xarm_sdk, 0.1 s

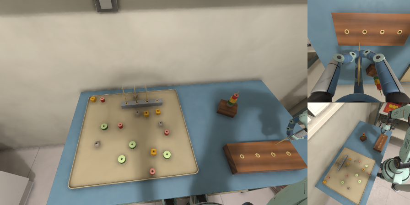R 221 -368 960, 1 1 -100, 54 84 2, 0, tips 0 -7 146, 7 4 146, -8 4 146. Base. Camera 50 201 1469, 61 -7 -79, -11 -99 0
arm.set_servo_cartesian([221.2, -367.6, 959.7, 179.1, -0.1, 147.3])
arm.set_gripper_position(0)
arm.move_thumb(0.0, -6.5, 146.2)
arm.move_index(6.6, 3.6, 146.0)
arm.move_middle(-7.6, 3.9, 146.2)
base.move(0.0, 0.0, 0.0)

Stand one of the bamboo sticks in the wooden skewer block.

arm.set_servo_cartesian([199.0, -401.1, 957.5, 179.8, -0.3, 146.9])
arm.move_thumb(0.0, -0.2, 143.0)
arm.move_index(-2.5, -0.7, 140.9)
arm.move_middle(2.5, -1.5, 140.5)
base.move(-0.1, -0.2, 0.0)
